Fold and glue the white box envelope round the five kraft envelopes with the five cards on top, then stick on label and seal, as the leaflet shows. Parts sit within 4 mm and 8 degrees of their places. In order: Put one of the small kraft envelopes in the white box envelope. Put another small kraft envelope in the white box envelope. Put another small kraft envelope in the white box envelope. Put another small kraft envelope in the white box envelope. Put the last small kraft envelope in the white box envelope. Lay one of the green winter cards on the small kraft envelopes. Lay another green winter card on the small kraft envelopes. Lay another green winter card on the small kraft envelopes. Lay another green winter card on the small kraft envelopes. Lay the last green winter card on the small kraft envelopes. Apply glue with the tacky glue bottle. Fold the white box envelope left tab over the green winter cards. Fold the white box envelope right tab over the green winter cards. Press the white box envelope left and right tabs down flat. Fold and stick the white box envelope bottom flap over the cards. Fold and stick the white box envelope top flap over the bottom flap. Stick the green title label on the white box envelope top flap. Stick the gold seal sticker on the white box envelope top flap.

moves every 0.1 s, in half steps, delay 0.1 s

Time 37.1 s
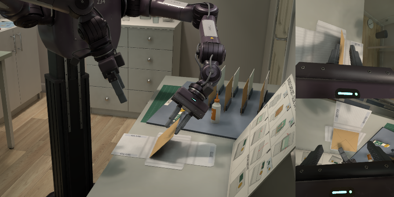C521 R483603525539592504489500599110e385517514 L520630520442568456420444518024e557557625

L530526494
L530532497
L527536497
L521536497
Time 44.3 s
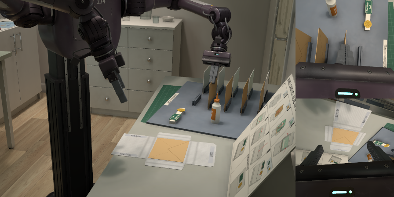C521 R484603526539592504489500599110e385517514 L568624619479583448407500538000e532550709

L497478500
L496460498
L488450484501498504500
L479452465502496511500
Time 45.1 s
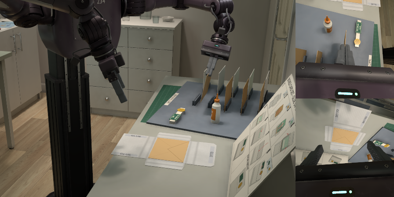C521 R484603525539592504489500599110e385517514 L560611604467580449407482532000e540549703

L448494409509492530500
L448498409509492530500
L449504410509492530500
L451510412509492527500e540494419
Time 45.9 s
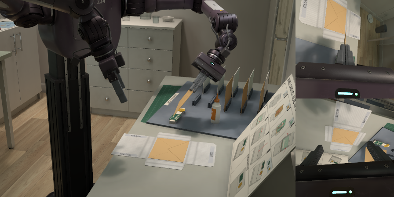C521 R484603525539592504489500599110e385517514 L540615563442568456419444518000e559548669

L457522412
L458522411
L458524411
L458524411
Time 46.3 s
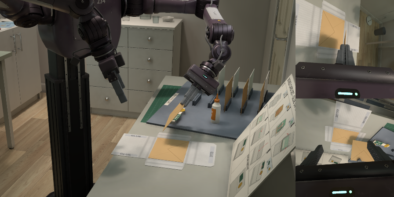C521 R484603525539592504489500599110e385517514 L531620543441568456420443518000e562551651

L459522412e488512408
L460520419
L470514435
L479512454
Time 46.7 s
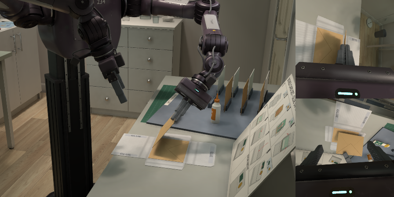C521 R483603525539592504489500599110e385517514 L522625525441568456420443518000e559554632

L491506478
hold
hold
L500498503
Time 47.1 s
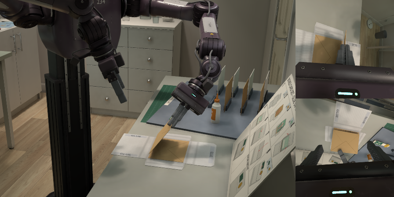C521 R483603525539592504489500599110e385517514 L520627520442568455420443518000e557556625

hold
hold
L500498503
hold
L500498503
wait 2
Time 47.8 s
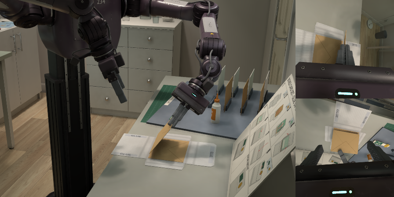C521 R483603525539592504489500599110e385517514 L520626520442568455420443518000e557556626

L500506503
L500512503
L499516501
L499514501500500500524
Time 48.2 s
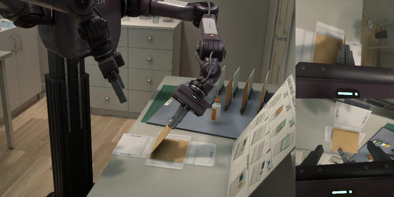C521 R483603525539592504489500599110e385517514 L520628520442568455420443518000e557556625

hold
hold
hold
hold
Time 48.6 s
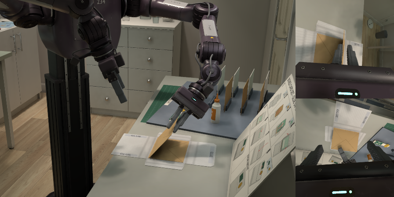C521 R483603525539592504489500599110e385517514 L520630520442568456420443518018e557557625

hold
L503500500
L514508498
L524520497
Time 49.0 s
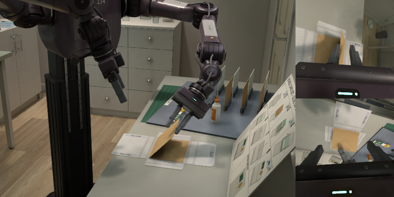C521 R483603525539592504489500599110e385517514 L521630520442568456420443518024e557557625

L531528495
L531534495
L527536497
L520536498
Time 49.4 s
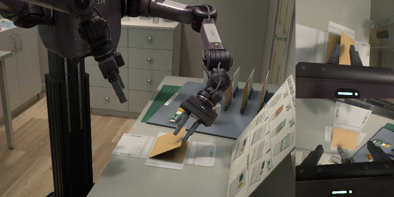C521 R483603525539592504489500599110e385517514 L528637518442568456420443518024e555559622

L514532498
L507528499
L506526500
L504524502
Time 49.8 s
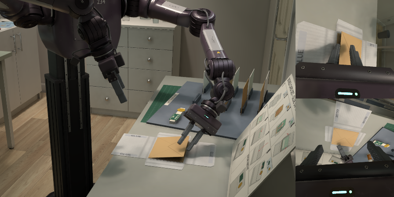C521 R483603525539592504489500599110e385517514 L531644518442568456420443518024e553562618

L497514503
hold
L496500504
L497500503
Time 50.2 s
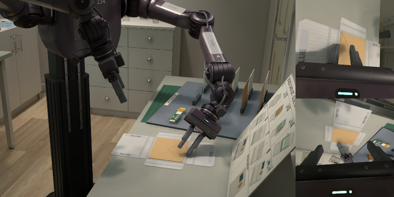C521 R483603525539592504489500599110e385517514 L531647518442568455420443518024e552564617

L504498502
L510494499
L513488499
L510482499
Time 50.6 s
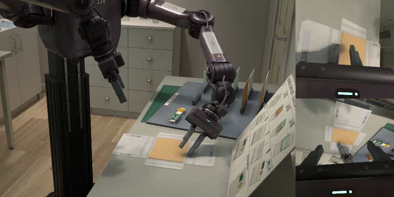C521 R483603525539592504489500599110e385517514 L532646517442568456420443518024e552564617

L506486500
hold
hold
hold
L500478506
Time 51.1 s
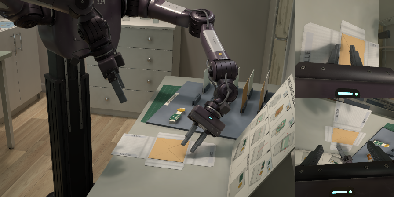C521 R483603525539592504489500599110e385517514 L534644517442568455420443518024e553563617

L501458516500500497500
L510450543496500493500
L514452571495502488500
L519454588493504487500
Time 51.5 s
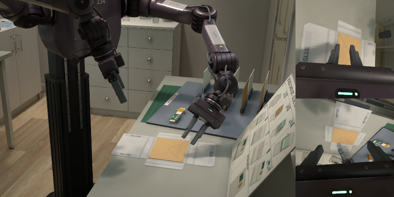C521 R483603525539592504489500599110e385517514 L534638521444569455418446519024e556559624

L521456596492504486500
L521460596494504484500
L521462596495506486500
L522464594495506486500
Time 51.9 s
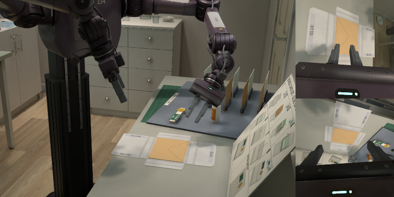C521 R484603526539592504489500599110e385517514 L539628541451573452413457523024e562552647

L526466596496504484500
L529470596496504484500
L532474596496506484500
L538478596496506484500
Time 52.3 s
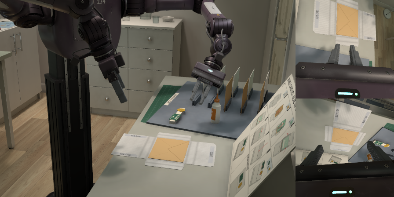C521 R484603525539592504489500599110e385517514 L545621562459576451409468527024e559548669

L540480596495506483500
L543486596496506484500
L546490594496504484500
L549492594496504484500
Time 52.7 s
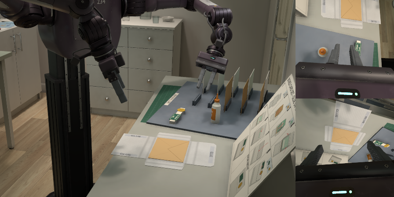C521 R484603526539592504489500599110e385517514 L554617583466579449407481532024e551548688

L550494592496506484500
L551496590498506486500e462514541
L546498585499504484500e466516537
L536496568499504487500
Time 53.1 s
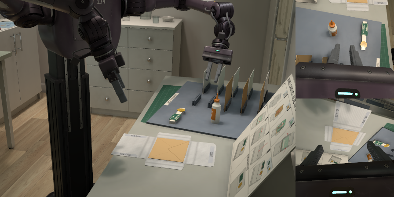C521 R484603526539592504489500599110e385518514 L565616603474581448407493535024e541550702

L525496548500502492500
L510498526502502496500
hold
L497500500500500500500
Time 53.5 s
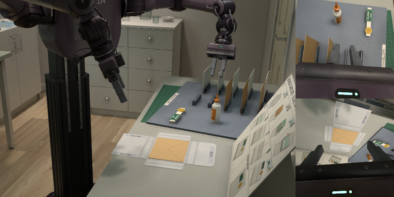C521 R484603526539592504489500599110e385517514 L571615614479583448407500538024e536552706

hold
hold
hold
hold
hold
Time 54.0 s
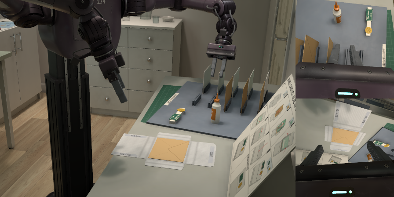C521 R484603526539592504489500599110e385517514 L571616614479583448407500537024e536552706

L496496498
hold
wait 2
L513502499
L528506495
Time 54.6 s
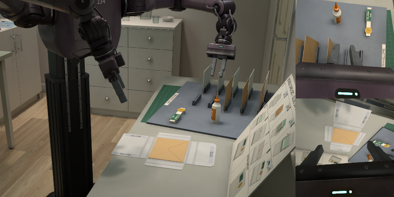C521 R484603526539592504489500599110e385517514 L571615614479583448407500538024e536552706

L540510493
L544514492
L536518494
L521522497
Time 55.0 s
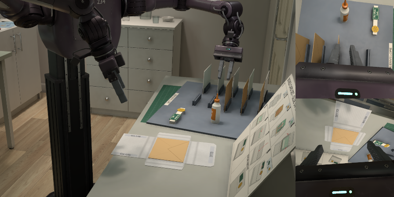C521 R484603525539592504489500599110e385517514 L580618613478583448407499538024e541550701

L510524499
L503524500
L499514501
hold
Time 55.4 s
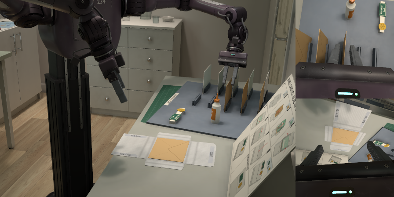C521 R484603526539592504489500599110e385517514 L583623612478583448407500538024e544550699

hold
L497498500500500500476
hold
hold
hold
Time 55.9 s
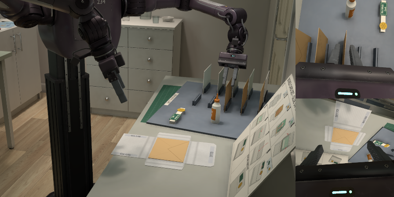C521 R484603526539592504489500599110e385517514 L583624612478583448407499538017e544550699

hold
hold
L496494501
L496478501
